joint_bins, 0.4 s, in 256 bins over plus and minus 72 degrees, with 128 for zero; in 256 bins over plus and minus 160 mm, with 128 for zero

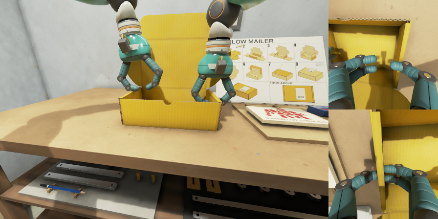R joints 133 39 -116 80 119 -61 -36, 568 -57 35, 1 1 -100, -3 100 1, 4, tips 0 -13 129, 12 8 130, -12 8 130. L joints 115 63 -85 93 105 -74 -35, 551 143 80, 1 -17 -99, -3 99 -17, 26, tips 0 23 129, 12 -21 130, -12 -20 130. Torso joints 391. Base. Head 10 20. Camera 187 16 157, 93 16 -34, 17 -99 0

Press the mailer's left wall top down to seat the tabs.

128 128 128 127 128 128 127 0 128 128 128 128 128 128 128 128 128 125 127 127 127 126 131 128 53 128 127 128 128 128 128 128 128 128 128 128 128 128 128 128
